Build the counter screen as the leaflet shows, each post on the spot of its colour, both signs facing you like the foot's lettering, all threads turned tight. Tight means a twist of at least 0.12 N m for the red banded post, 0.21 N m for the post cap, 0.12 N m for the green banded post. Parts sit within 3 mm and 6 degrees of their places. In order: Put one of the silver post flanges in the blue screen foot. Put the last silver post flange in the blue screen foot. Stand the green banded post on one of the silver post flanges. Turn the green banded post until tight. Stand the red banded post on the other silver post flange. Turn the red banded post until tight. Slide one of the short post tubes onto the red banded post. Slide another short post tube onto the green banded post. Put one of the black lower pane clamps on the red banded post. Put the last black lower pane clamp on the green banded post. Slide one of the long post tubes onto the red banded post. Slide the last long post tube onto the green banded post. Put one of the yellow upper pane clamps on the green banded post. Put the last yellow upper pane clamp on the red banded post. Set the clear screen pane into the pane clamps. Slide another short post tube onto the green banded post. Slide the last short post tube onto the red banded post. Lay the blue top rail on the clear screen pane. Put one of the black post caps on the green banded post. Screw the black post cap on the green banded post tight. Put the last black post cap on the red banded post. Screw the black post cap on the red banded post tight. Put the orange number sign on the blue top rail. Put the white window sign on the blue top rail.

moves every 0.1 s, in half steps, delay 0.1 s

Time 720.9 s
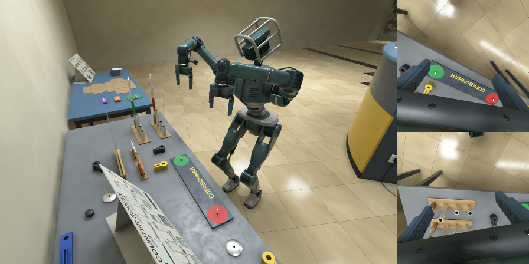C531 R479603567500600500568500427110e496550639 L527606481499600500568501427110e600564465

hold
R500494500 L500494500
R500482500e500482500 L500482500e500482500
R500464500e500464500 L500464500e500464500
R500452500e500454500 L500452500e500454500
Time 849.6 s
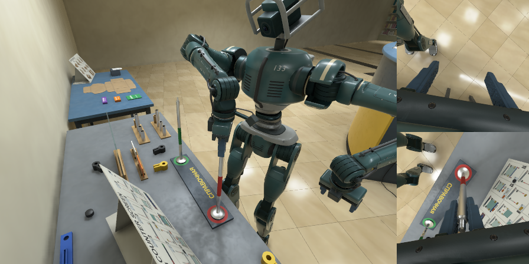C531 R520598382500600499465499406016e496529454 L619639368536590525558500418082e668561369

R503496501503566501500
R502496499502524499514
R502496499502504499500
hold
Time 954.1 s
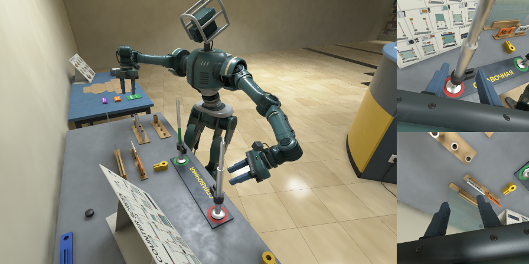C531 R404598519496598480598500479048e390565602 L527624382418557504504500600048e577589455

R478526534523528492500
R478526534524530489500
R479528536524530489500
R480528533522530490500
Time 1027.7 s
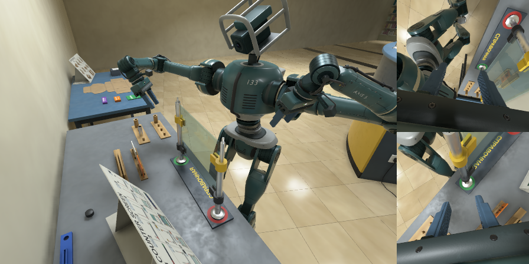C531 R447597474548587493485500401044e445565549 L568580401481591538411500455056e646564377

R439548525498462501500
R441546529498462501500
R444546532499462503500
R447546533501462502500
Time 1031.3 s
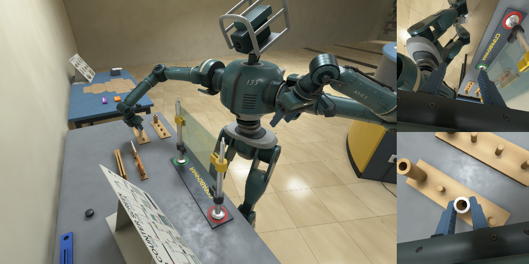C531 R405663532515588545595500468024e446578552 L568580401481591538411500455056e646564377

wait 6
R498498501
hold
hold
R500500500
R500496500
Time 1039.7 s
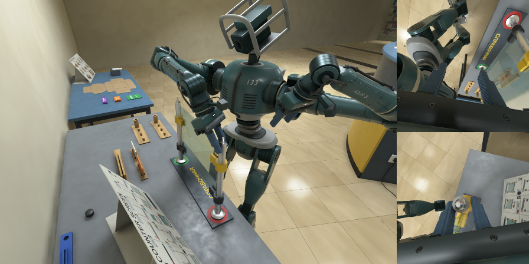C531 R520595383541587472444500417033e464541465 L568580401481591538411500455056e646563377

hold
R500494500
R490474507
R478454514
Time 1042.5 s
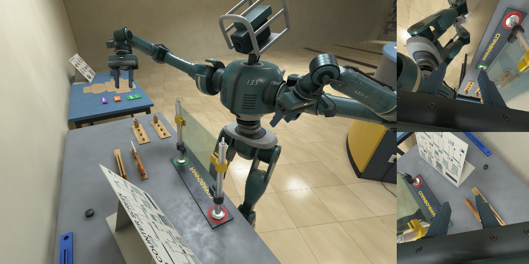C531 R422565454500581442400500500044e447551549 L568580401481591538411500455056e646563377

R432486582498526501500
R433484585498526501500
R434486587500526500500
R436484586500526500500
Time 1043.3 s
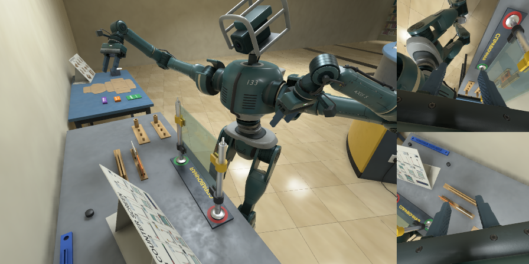C531 R394558491478579443407501537044e452562560 L568580401481591538411500455056e646563377

R445484593498524501500
R448486594498526501500
R449486596499526503500
R449484596499526503500
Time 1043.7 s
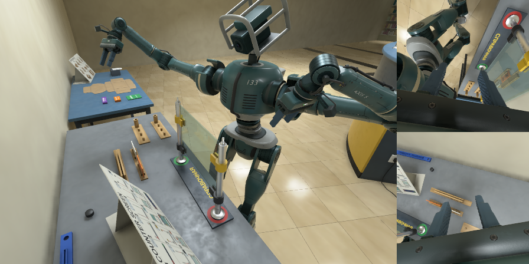C531 R382555511467577446416501554044e452564562 L568580401481591538411500455056e646563377

R451484595499524503500
R455486591501522502500
R473490556501514502500
R490494518501506502500
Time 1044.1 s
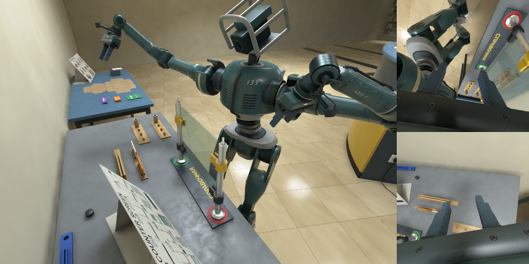C531 R373552531458577452426501567044e452561561 L568580401481591538411500455056e646563377

hold
R499498498
hold
R500506500 L500506500
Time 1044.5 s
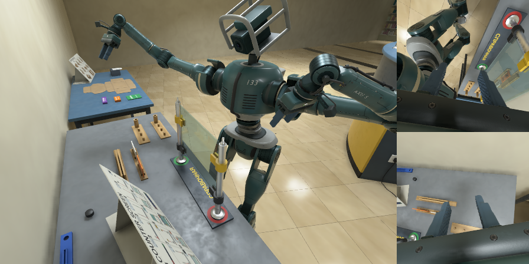C531 R372551532456576452427500568044e452560560 L568580401481591538411500455056e646563377

R500516500e500516500 L500516500e499518498
R500528500e500528500 L500528500e497532499
R499538498e499536498 L500538500e497540499
R499544498e500544500 L500546500e500544500
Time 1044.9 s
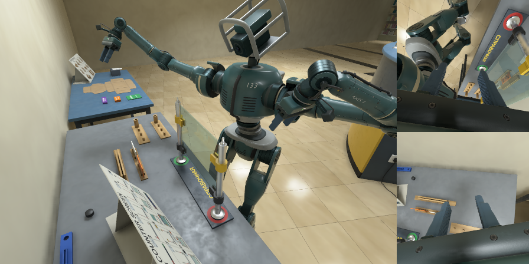C531 R372556532456577453427500568044e452564561 L568584401481591538411500455056e646567377

R500554500e502552504 L500554500e503548501
R500552500e502550504 L500550500e503546501
R500544500e500544500 L500542500e500542500
R500542500e500544500 L500544500e500542500
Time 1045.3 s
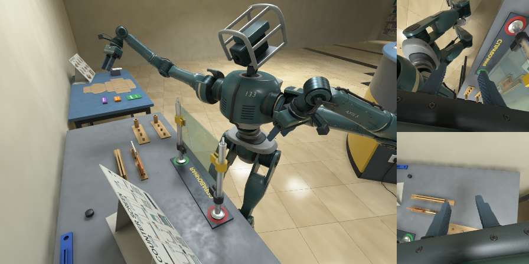C531 R372566532456576452427500568044e453574561 L568595401481591538411500455056e646577377

R500538500e500538500 L500540500e500540500
R500540500e501538502 L500538500e500538500
R500534500e500536500 L500534500e497536499
R501536502e500536500 L500534500e500534500
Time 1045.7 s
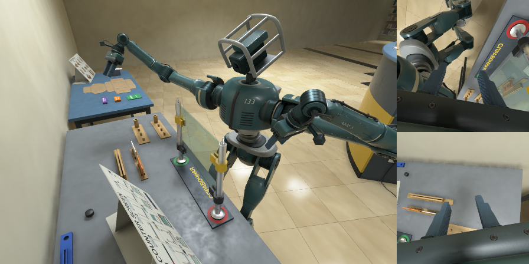C531 R372575532456576453427500568044e453583561 L568604401481591538411500455056e646585377

R500536500e500536500 L500534500e500534500
R500536500e500536500 L500536500e500536500
R500534500e500534500 L500536500e500536500
R500534500e500534500 L500534500e500534500
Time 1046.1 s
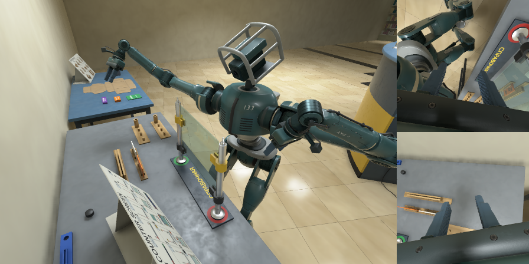C531 R372583532456576453427500568044e452590561 L568611401481591538411500455056e646593377

R500534500e500534500 L500532500e500534500
R500536500e500534500 L500534500e500534500
R500534500e499536498 L500536500e500536500
R500534500e499536498 L500536500e500536500
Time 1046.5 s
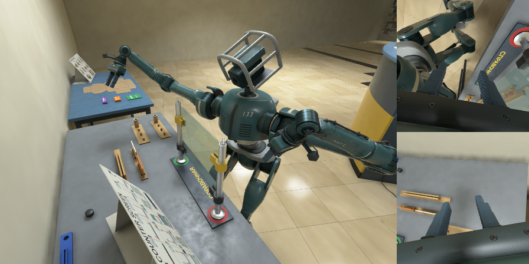C531 R372590532456576452427500568044e453598561 L568619401481591538411500455056e646600377

R500536500e500536500 L500536500e500536500
R500536500e500536500 L500536500e500536500
R500530500e499532498 L500532500e497534499
R500522500e500522496 L500520500e497528497
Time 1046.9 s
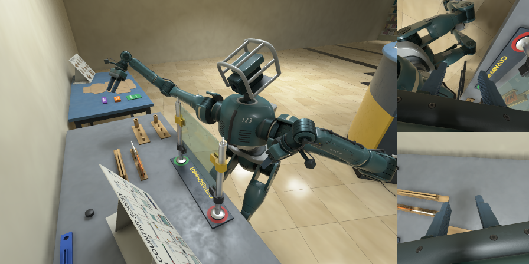C531 R372598532456576452427500568044e452605561 L568626401481591538411500455056e646608377

Re500512496 L500508500
L500502500
hold
hold
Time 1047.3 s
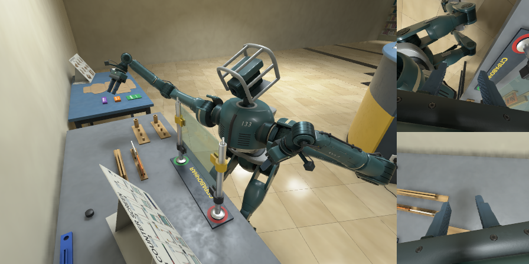C531 R372599532456576452427500568044e452608560 L568628401481591538411500455056e646612377

hold
hold
B499499504
B496496511
B493493520
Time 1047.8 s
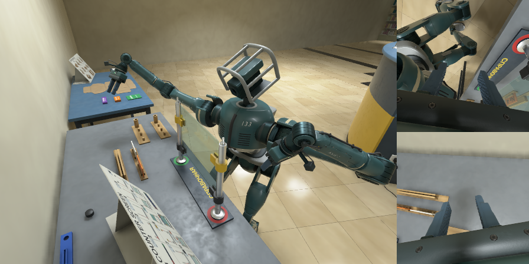C531 R372599531457576452426500567044e452608560 L569628402481591538411500454056e646612377

B491490528
B489488536
B486485544
B484483552
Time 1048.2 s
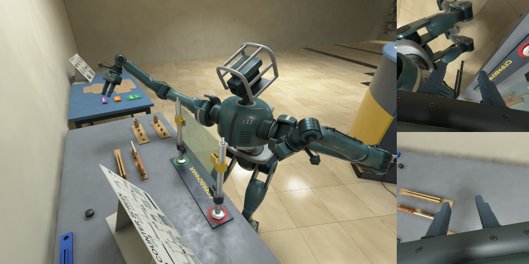C531 R368599519461577449420500560044e446608556 L576628408477591536416500446056e654612389

B482480558
B480478564
B479476569
B478475574
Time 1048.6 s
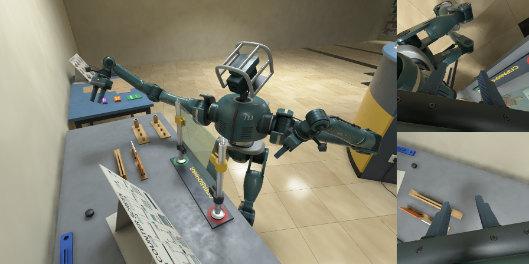C531 R364599495471577442411500545044e434608546 L588628424471591531427500432056e668612417

B477473578
B475472581
B475471583
B475471584
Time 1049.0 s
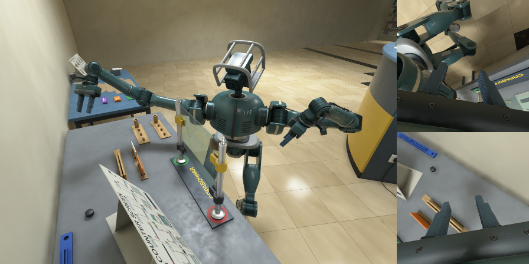C531 R364599464485577437403500523044e422608530 L599628446465591523445500417056e678612457

B475471584
B475471583
B475472582
B476473579
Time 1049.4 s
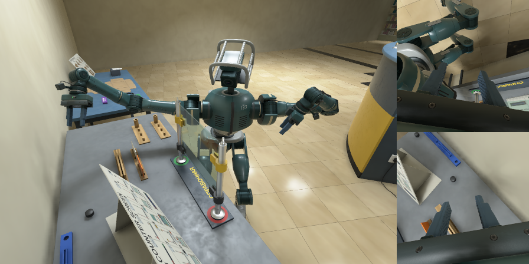C531 R373599431501577436400500498044e412608509 L605628472460591514467500406056e679612503

B477474576
B479475571
B480477567
B481479561
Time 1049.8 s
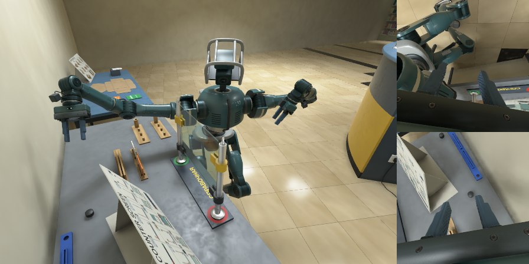C531 R388599405515577438403500476044e408608489 L605628496458591505489500401056e670612543

B483482554
B485484547
B488487540
B490489532
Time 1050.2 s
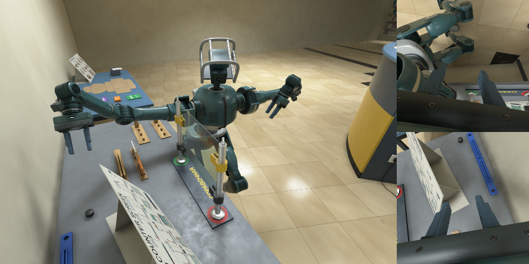C531 R401599388525577441408500461044e409608474 L602628512458591498504500400056e657612571

B492492524
B495495515
B498498507
hold
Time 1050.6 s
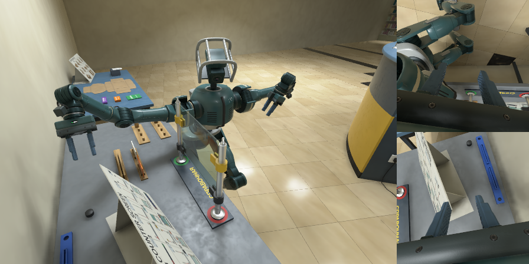C531 R407599382529576442410500456044e409608467 L599628519458591495510500401056e650612582

hold
hold
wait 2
B502496500
B506489500
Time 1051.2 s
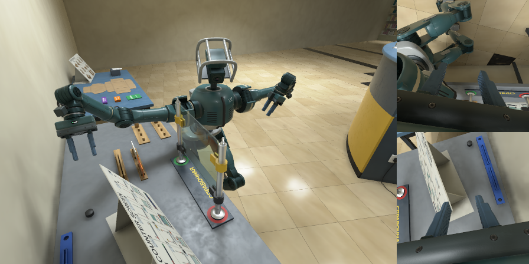C531 R408599382529576442410500456044e410608467 L599628519458591496510500401056e650612583

B508483500
B508484500
hold
hold
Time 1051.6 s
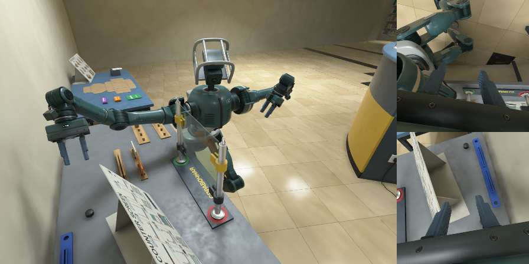C531 R403600377529576442410501456044e406608462 L595628513458591496510500401056e646612578

hold
hold
hold
hold
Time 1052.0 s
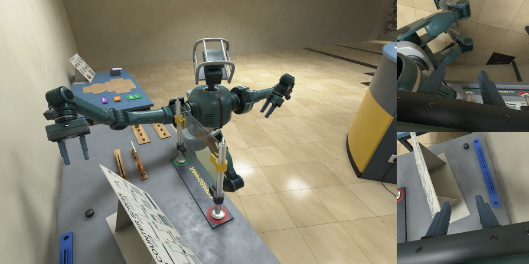C531 R404599377529576442410500456044e406608462 L596628513458591496510500401056e646612577

hold
R504514456500502500540
R509530414498504501540
R506550403497504499540
R495566417497506499540
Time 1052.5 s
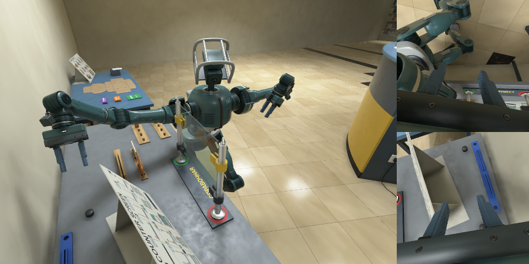C531 R405602368528576442410500457054e409605458 L596628513458591496510500401056e646612577

R478584442496506500540
R467596467496506500538
R458600495496506500500
R454600514497504499500
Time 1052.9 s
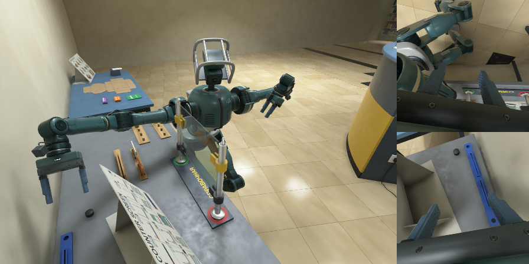C531 R402619355527575440409500460090e413607453 L596628513458591496510500401056e646612577

R452596530497504499500
R452592539
R451588546497502499500
R451586551
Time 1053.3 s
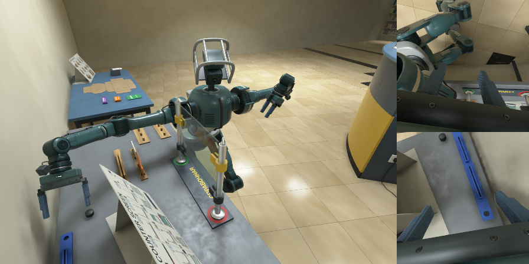C531 R392640360525574438407500462110e404618463 L596628513458591496510500401056e646612577

R452586555499502498500e475544555
R456578553500502500500e480540548
R471548533500502500500e490524531
R490516511e498508510
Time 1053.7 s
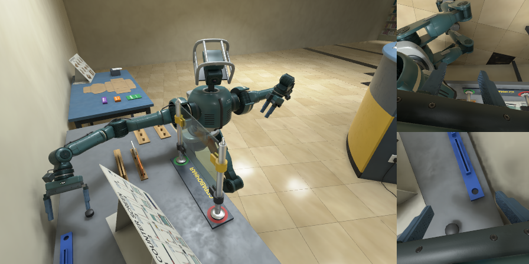C531 R382659370525573437407500463110e398628474 L596628513458591496510500401056e646612577

hold
hold
R514520478
R527540457
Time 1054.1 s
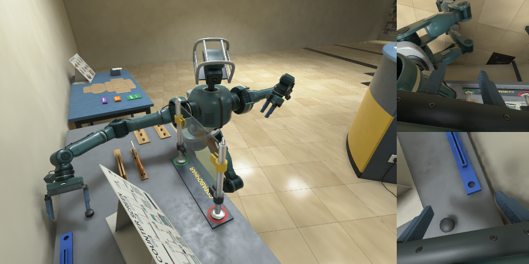C531 R380661372525573436407500464110e398629476 L596628513458591496510500401056e646612577

R526546451500502500500
R516542458
R509534467
R506526475
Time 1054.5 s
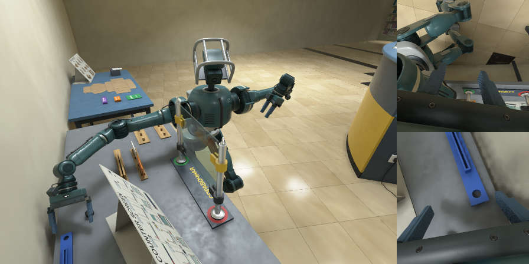C531 R385670363525573437407501464110e401624467 L596628513458591496510500401056e646612577

R502514486
hold
hold
hold
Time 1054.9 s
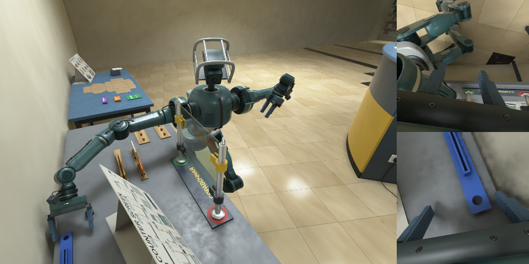C531 R386673359525573437407501464110e404621462 L596628513458591496510500401056e646612577

R500500500498500501460
R500500500498500501460
R500500500500500500460
R502500499502500499460
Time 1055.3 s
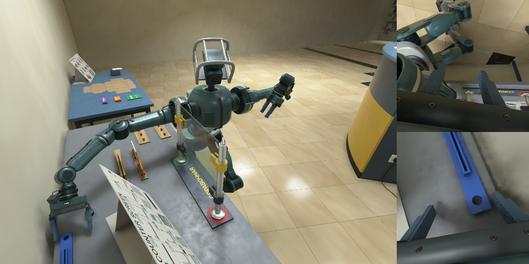C531 R386673359524573436407500465097e404622463 L596628513458591496510500401056e646612577

R500500500500500500460
R500500500500500500460
R500500500500500500460
R502500499500500500460
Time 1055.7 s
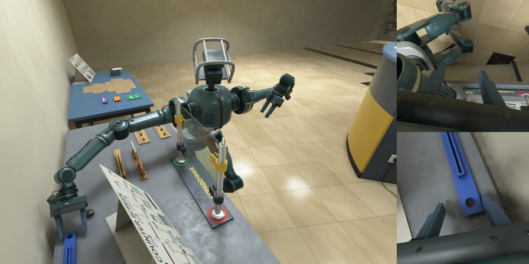C531 R386673359524573436406500465061e404622462 L596628513458591496510500401056e646612577

R500500500500500500460
R500500500500500500460
R500500500500500500490
R500500500500500500490
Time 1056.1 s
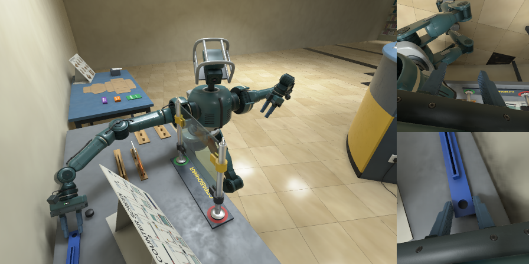C531 R386673359524573436407500464036e404622462 L596628513458591496510500401056e646612577

R500500500500500500490
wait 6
R503502501
hold
hold
hold
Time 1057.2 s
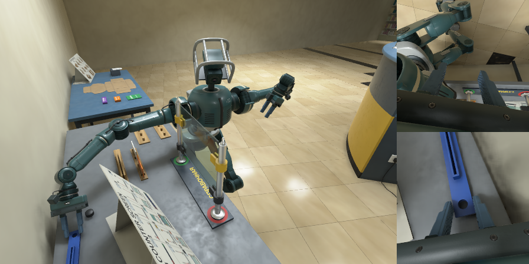C531 R387673359524573436406500465036e404622463 L596628513458591496510500401056e646612577

R499486512505500502500
R493470523511500504500
R486460533511500504500
R483466541508500503500
